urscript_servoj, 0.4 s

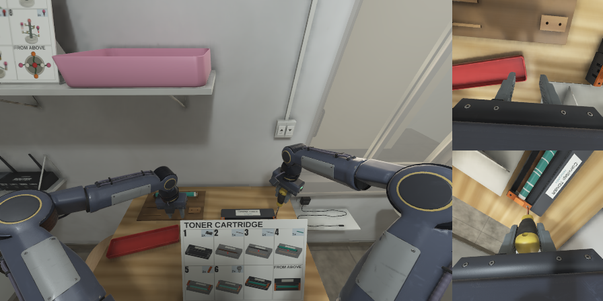R joints 12 29 20 91 -32 67 -110, 494 -236 208, 0 0 -100, 77 64 0, 32. L joints 38 47 58 103 -64 72 -134, 464 212 128, 0 0 -100, 1 -100 0, 42. Torso joints 535. Base. Camera 61 0 765, 81 0 -59, 0 -100 0
servoj([0.2069, 0.5069, 0.3449, 1.5845, -0.5618, 1.1747, -1.9192]) # right
rq_move(180) # right
servoj([0.6708, 0.8234, 1.0157, 1.7925, -1.1097, 1.2492, -2.3363]) # left
rq_move(158) # left
set_torso([0.535])
set_base([0.000, 0.000, 0.0000])

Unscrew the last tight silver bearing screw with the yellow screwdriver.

servoj([0.2114, 0.4965, 0.3564, 1.5773, -0.5562, 1.1938, -1.9799]) # right
rq_move(255) # right
set_base([0.000, 0.000, -0.0001])
